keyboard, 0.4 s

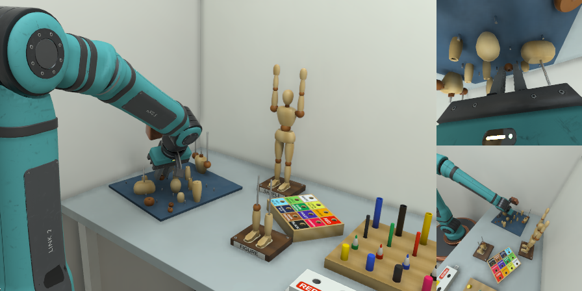R -159 529 1185, -32 82 47, -83 0 -56, 17. Camera 577, 1 34 94, 100 -2 0

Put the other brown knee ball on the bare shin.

> d50 r51 s53 q1 x17
